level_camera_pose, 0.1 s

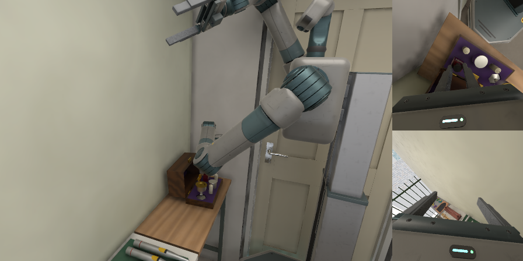R -68 -115 703, -77 42 -47, -25 48 84, 128. L 75 571 1135, 0 100 0, 38 0 -93, 33. Camera 661, 1 28 96, 100 -3 0
R483471426423542453475548584128 L519643534500600500538500407033

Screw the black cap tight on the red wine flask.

L519643534499600500537501407029
